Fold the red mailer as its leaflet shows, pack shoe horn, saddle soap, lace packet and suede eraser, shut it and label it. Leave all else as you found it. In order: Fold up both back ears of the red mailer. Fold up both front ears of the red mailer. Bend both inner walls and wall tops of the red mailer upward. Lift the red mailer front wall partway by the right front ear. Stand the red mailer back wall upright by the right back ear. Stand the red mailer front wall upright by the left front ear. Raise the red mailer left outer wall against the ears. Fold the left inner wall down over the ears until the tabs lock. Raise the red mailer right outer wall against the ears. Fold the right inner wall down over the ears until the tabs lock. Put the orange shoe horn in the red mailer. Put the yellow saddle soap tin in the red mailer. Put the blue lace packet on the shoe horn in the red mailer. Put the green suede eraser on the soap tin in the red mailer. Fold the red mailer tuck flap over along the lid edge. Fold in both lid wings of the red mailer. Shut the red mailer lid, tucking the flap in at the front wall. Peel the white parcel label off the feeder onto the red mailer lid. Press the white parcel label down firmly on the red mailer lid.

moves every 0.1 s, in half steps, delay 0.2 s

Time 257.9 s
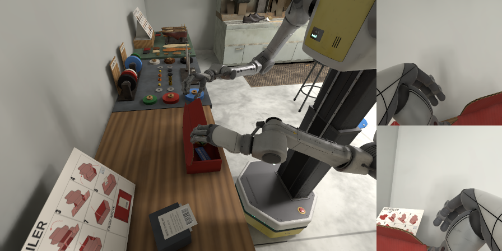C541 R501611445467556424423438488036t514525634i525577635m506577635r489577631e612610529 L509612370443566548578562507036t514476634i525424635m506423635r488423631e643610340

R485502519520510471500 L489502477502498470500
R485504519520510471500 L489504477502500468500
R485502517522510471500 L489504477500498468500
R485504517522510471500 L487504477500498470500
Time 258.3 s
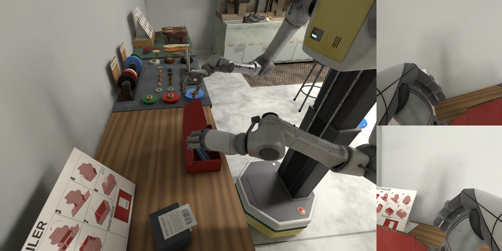C541 R498613449475571434411457487036t514524634i525577635m507577635r489577631e609612523 L507613365458577548590543509035t514475634i525424635m506423635r488423631e635608337

R487502517519510475500 L489504479499498472500
R491500514513506485500 L495502488499500482500
L500498496
hold
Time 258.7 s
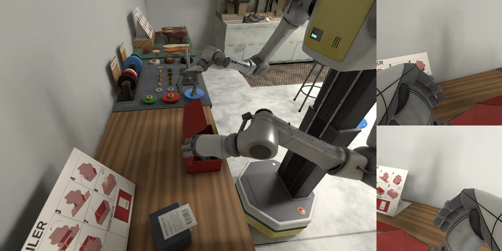C541 R495615454487584447403478489036t514524634i525577635m507577635r489577631e600610521 L504615360475584548597522510035t514475634i525424635m506423635r488423631e626603331

R504498500500500500500 L504496502500500500500
hold
R502502498t500502500i500499500m500498500r500499500 L500502504t500499500i500501500m500501500r500502500
R501516490t501505500i500496500m500495500r500496500 L497516510t501496500i500505500m500505500r500505500
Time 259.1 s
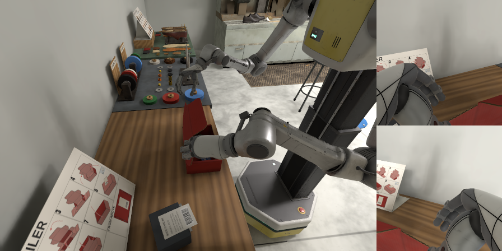C541 R494615454489585449402481489036t514524634i525577635m507577635r489577631e598609521 L504615360478585548598519510035t514475634i525424635m506423635r488423631e625602330

R501532482 L495530520
R501540476t501504500i500496500m500495500r500496500 L493538524i500505500m500505500r500505500
R501540476500502502500t501503500i500496500m500495500r500496500 L493540524t500497500i500505500m500505500r500505500
R501540476t500503500i500496500m500495500r500496500 L493540524500502502500i500505500m500505500r500505500
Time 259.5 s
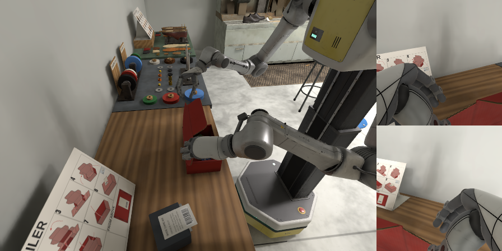C541 R494618452489585449402481489028t515528634i525574635m507572635r489574631e599610519 L504618362478585548598519510028t515472634i525427635m506427635r489427631e624603332

R503538476t500503500i500496500m500495500r500496500 L493538524t500497500i500505500m500505500r500505500
R503522484t501503500i500496500m500495500r500496500 L495522516t500497500i500505500m500505500r500505500
Rt501503500i500496500m500495500r500496500 Lt501497500i500505500m500505500r500505500
R502498502t501504500i500496500m500495500r500496500 Lt501496500i500505500m500505500r500505500
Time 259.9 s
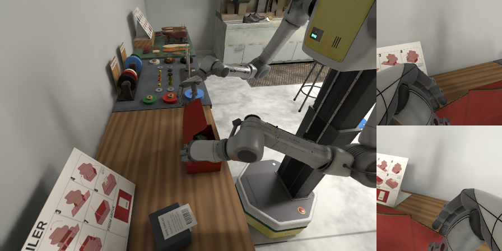C541 R494627447488585449402480490019t516532634i525569635m507566635r489569631e601612514 L502627366478585548598520509019t515469634i525433635m506433635r489433631e624605336

R502498502i500496500m500495500r500496500 Li500505500m500505500r500505500
Rt501504500i500496500m500499499r500496500 Lt501496501i500505500m500505500r500505500
Rt501504500i500495500m500501499r500496500 Lt501496501i500506500m500505500r500505500
Ri500495500r500496500 Lt501496500m500504500
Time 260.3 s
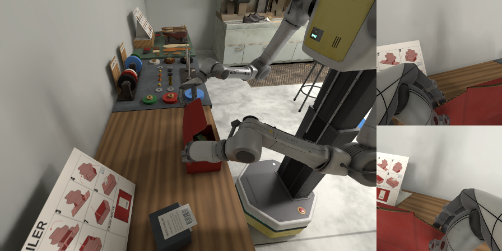C541 R494628446488585449403480490010t516536634i525564635m507561636r489564631e602612513 L501628367478585548598520509009t516465634i525440636m506440635r489439631e624606337

Rt501503500i500495500r500496500 Lt501494500
Rt501503501i500495500r500496500 Lt500498499r500502500
Rt501503501i500500499r500497500 Lt501486495i498508497m500504498r500504500
Rt500505498i499496498m500499500r500497500 Lt503474489i496515493m499508495r500504500
